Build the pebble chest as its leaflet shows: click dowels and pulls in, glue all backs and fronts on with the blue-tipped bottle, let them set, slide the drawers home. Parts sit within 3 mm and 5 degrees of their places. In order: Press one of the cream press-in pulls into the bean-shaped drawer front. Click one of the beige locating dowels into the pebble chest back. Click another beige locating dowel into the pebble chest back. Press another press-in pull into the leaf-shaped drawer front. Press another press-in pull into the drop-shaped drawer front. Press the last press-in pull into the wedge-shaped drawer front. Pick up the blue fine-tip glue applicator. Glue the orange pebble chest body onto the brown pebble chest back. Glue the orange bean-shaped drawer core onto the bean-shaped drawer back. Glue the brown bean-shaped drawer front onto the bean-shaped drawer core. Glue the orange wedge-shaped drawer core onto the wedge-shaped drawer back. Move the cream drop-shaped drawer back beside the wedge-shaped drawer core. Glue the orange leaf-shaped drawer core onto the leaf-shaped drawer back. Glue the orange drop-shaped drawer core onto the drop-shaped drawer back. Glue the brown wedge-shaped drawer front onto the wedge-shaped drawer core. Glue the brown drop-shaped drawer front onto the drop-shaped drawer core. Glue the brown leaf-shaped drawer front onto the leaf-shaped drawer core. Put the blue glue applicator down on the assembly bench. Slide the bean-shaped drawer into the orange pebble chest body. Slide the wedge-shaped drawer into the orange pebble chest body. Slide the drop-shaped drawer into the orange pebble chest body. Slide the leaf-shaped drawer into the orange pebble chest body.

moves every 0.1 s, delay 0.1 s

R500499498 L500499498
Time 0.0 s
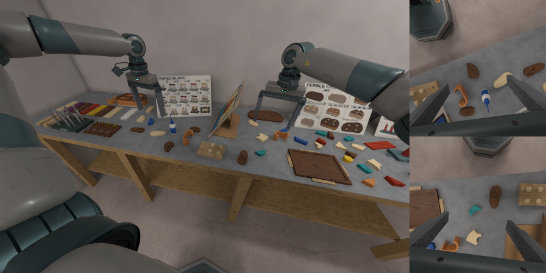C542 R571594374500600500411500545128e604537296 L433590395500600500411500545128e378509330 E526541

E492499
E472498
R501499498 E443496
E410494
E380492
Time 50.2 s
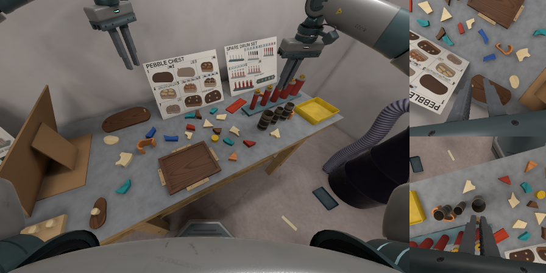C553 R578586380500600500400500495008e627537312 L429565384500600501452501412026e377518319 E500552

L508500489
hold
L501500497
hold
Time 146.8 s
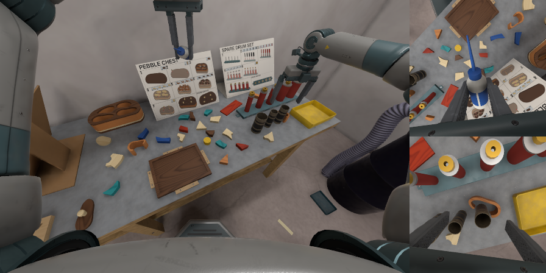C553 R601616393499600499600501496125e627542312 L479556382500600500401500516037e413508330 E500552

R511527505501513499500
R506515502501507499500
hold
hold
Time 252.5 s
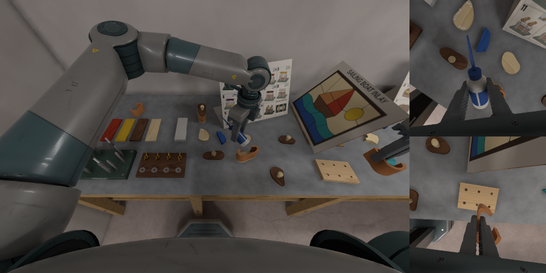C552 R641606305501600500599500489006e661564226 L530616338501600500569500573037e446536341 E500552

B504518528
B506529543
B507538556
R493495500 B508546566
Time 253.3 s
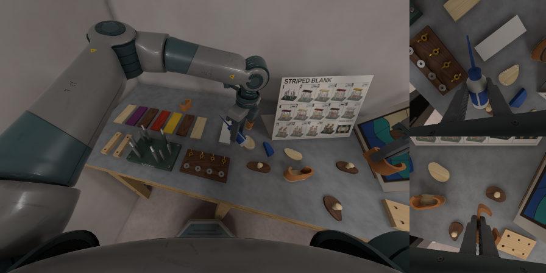C553 R640606304500600500599500489006e661563225 L529616337501600499569500573037e445536341 E500552

B506537557
B505529545
B504519529
B502508513
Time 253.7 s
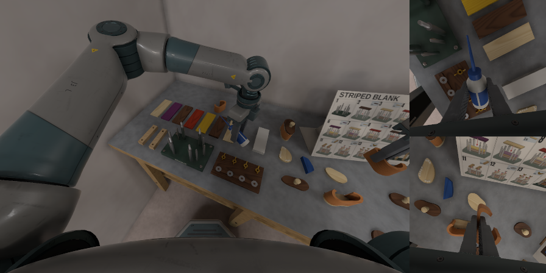C553 R641606304500600500599500489006e662564225 L530616337501600499569500573037e446536341 E500552

hold
hold
hold
hold
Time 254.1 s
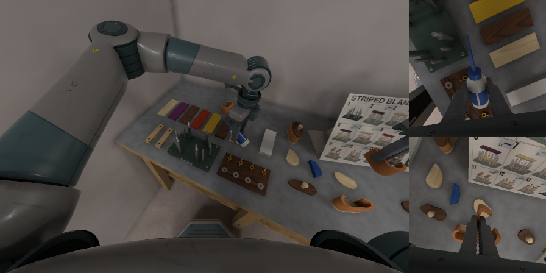C552 R640607304499600500599501489006e660564225 L529616338500600500569500573037e445536341 E500552

hold
hold
hold
hold
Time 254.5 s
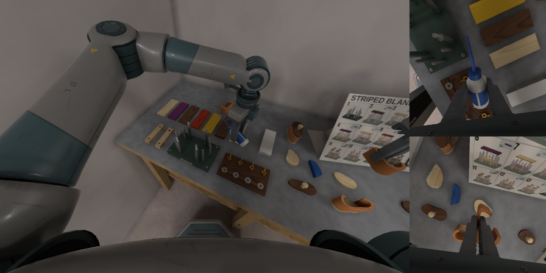C552 R640606305500600500599500489006e661564226 L529616338500600500569500573037e445536341 E500552

hold
hold
hold
R488503504500503500500
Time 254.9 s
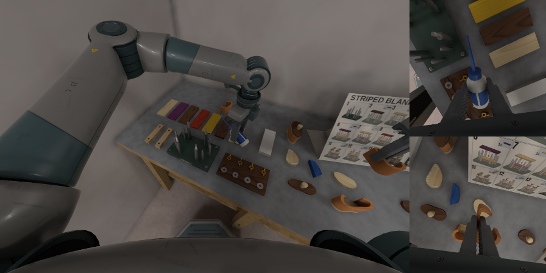C552 R640606305499600500599501489006e660564226 L529616338500600500569500573037e444536341 E500552

R477509510500506500500
R460518518500511500500
R447525525500515500500
R436530530500518500500
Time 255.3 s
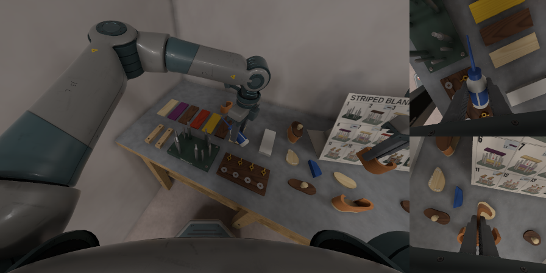C552 R635609308500600500599500484006e661561229 L529616338500600500569500573037e444536342 E500552

R430532533501519500500
R428533533501520500500
R429532532501520501500e485466576
R436529529501518501500e482469572
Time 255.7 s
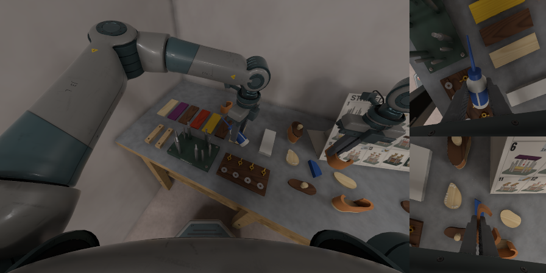C552 R615619318501600499593499464006e660550247 L529616338500600500569500573037e445536341 E500552

R445524524501515501500e481476563
R458518518501511501500
R470512512500508501500
R483507507
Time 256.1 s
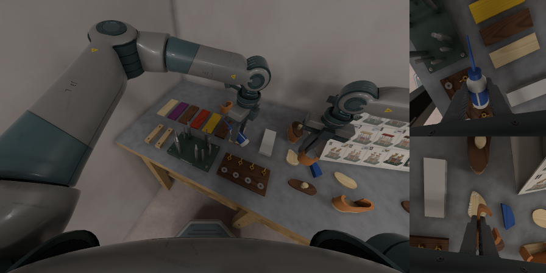C553 R597627326501600500586499449006e655542268 L529616337500600500569500573037e445535341 E500552

hold
R497500500
hold
hold
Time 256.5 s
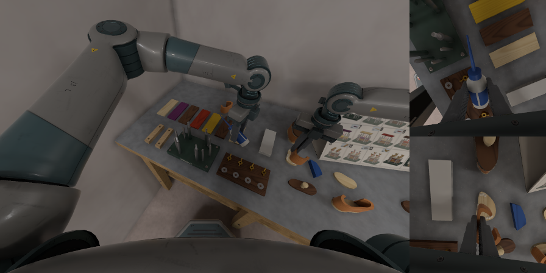C552 R593630329500600499584500445006e653541273 L529616337500600500569500573037e445535341 E500552

R503504506
R507511513e499510506
R509518516
R508522513
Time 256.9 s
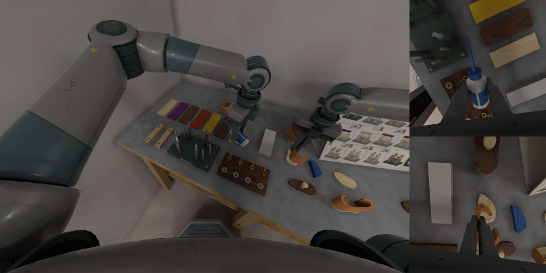C552 R594631331500600499584500445006e653541274 L529616338500600500569500573037e445535341 E500552

R505521508
R502517503
R499513500
R499509499
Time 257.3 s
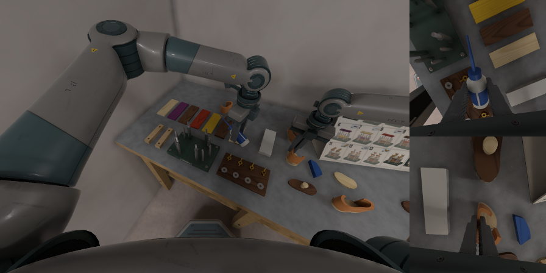C553 R596638334500600499584500445006e652545276 L529616337500600500569500573037e445535341 E500552

hold
hold
hold
R499500499500500500516 L491493500
L482487502
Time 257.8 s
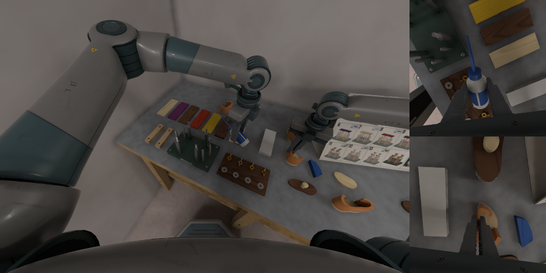C552 R596640334500600500584500445006e652546276 L529616338500600500569500573037e445535341 E500552

L467477505
R499498499 L455469507
R499488499 L447464509
R497476501 L445462510
